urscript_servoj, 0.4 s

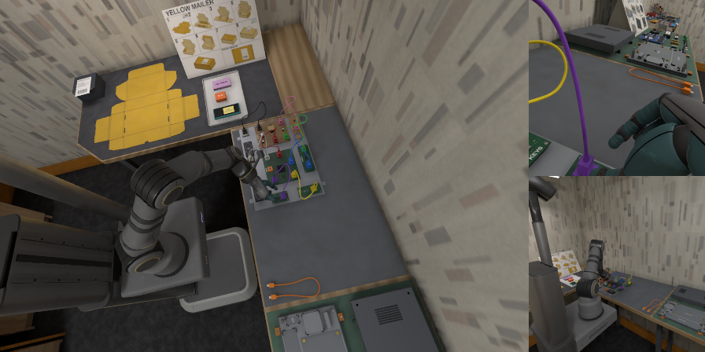R joints -24 37 18 111 108 -68 12, 470 131 64, 58 -3 -81, -1 -100 3, 14, tips 13 21 104, 13 59 105, 6 37 55. Torso joints 532. Base. Camera 464 -167 903, -3 41 -91, 97 -21 -12
servoj([-0.4152, 0.6389, 0.3129, 1.9421, 1.8865, -1.1794, 0.2148])
rq_move(212)
set_thumb([0.013, 0.021, 0.104])
set_index([0.013, 0.059, 0.105])
set_middle([0.006, 0.037, 0.055])
set_torso([0.532])
set_base([0.000, 0.000, 0.0000])

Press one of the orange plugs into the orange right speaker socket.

servoj([-0.3726, 0.3758, 0.3802, 1.9771, 2.0383, -1.2670, -0.0009])
rq_move(198)
set_thumb([0.013, 0.018, 0.104])
set_index([0.013, 0.061, 0.105])
set_middle([0.006, 0.036, 0.061])
set_base([0.000, 0.000, -0.0001])
